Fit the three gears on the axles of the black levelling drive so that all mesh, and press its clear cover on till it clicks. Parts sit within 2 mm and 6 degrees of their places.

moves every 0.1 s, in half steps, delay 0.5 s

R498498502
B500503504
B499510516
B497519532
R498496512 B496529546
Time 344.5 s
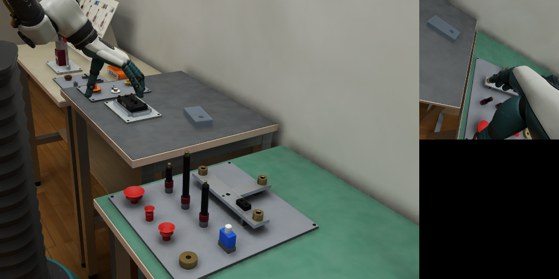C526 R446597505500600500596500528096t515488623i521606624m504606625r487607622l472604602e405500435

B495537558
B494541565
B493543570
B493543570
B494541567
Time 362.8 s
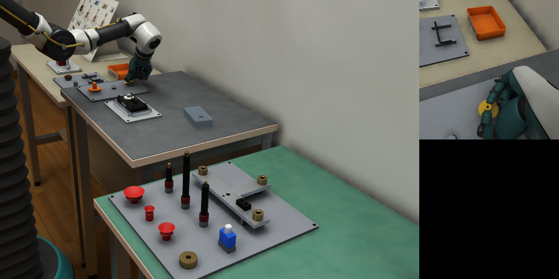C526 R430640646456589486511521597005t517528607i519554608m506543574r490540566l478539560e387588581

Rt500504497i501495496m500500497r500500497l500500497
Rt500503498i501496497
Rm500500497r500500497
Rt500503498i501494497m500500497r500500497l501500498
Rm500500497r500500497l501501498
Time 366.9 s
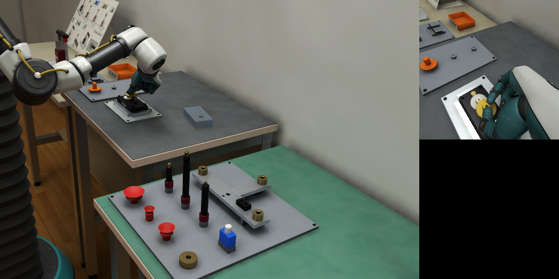C526 R443630588450585514534505594001t517534606i519554608m507545563r490543556l478542550e396596512

hold
Rt500502499i501496498
R498496502t500501499i500499499
Rt500499500i500501500
R498492502t500496500i500504500
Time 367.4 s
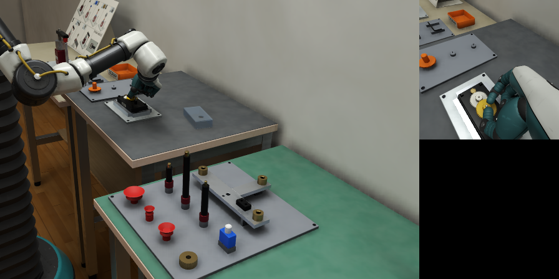C526 R443632588450585514534505594001t517534606i519554608m507545563r490543556l478542550e395596513

R498484500t500494501i499507500m500500501
R494474504t500492501i498512500m500499505r500500503l500499501
R477472521502498506500t500496500m500499506r500497506l501498505
R457474541504498510500i499506500m500500506r500498504l500498504
R442486560508496514500m500500506r500498506l501499506
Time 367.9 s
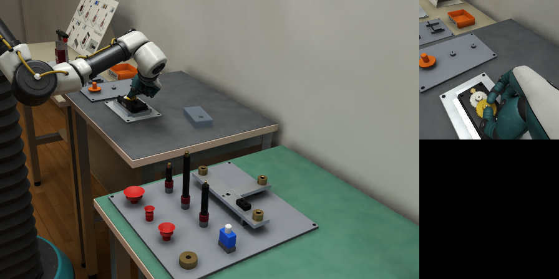C526 R443632588450585514534505594001t517534606i519555608m507545563r490543556l478542550e395597513

R430496570508496514500m500499505r500499505l500499504
R426502574508496516500m500499504l501500504
R424504574506496516500l500500502
R428504572508496514500
R432504568508496514500l500500501
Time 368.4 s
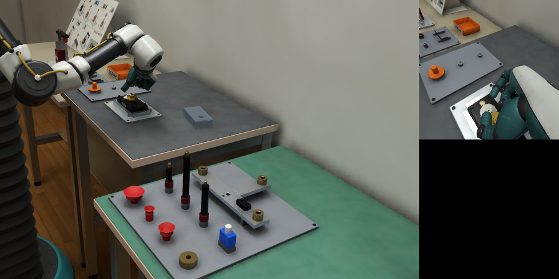C526 R438627594446583515532504595014t517526606i517567608m507544569r490541561l478540555e395597514

R440508558506496512500
R451512545504498510500
R465514527
R478514513
R488508504
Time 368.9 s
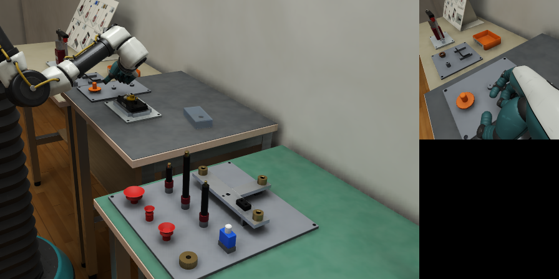C526 R418628613434573519528501596014t517527606i517567608m507543574r490540566l478539559e384607530

hold
R498498500
hold
R496500500
R488508504
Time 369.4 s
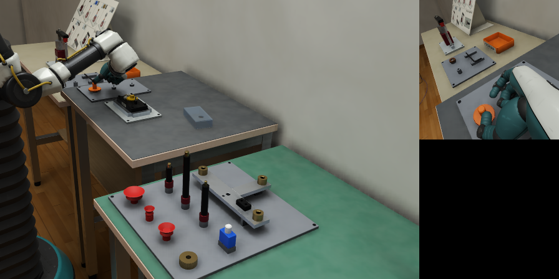C526 R408631621430568520527500596014t517527606i517567608m507543574r490540566l479539560e375611539

R478518507
R476522507
R480518507
R490512504
R496508502
R498504500
hold
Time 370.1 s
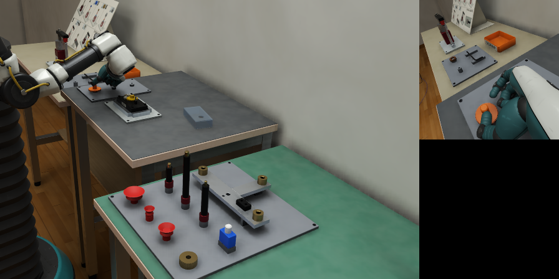C526 R406634622430568520527500596014t517527606i517567608m507543574r490540566l479539560e372612540

hold
hold
Rt501505500i501495500
hold
Ri501495500
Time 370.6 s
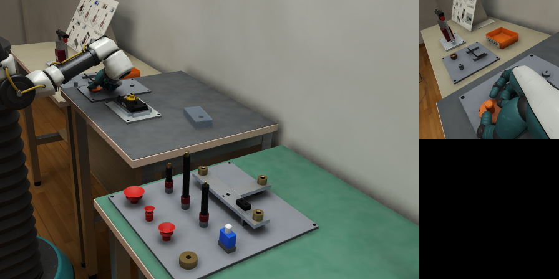C526 R404637622430568520527500596014t517527606i517567608m507543574r490540566l479539560e369612541

Rt500502500i500495500
Ri501495500
Rt500498500i501495500
Rt500496500i501495500
Rt500502499i500498499
Rt500507497i500495496m500500498r500501498l500500498
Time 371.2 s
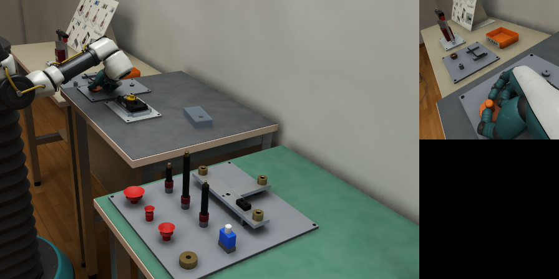C526 R404637622430569520527500596006t518531606i518562608m507543574r490540566l479539560e369612541

Rt501512495i501493494m500500497r500500497l501500497
Ri502491494
Rt501510496i502489494m500500497r500500497l501501497
Rm500500497r500500497
Rm500500497l500500498
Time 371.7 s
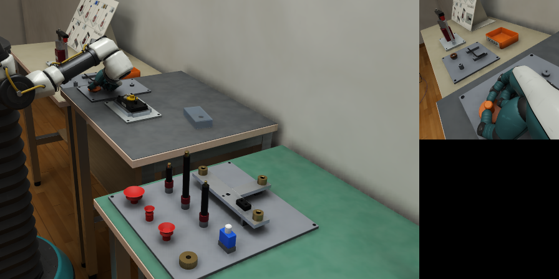C526 R404637622430569520527500596005t517530606i519557608m507543574r490540566l479539560e369612541

Rm500500497r500500497l500500498
R498490502
R498478502m500500497r500501497l500501498
R506460494
R519440479m500500497l500501498
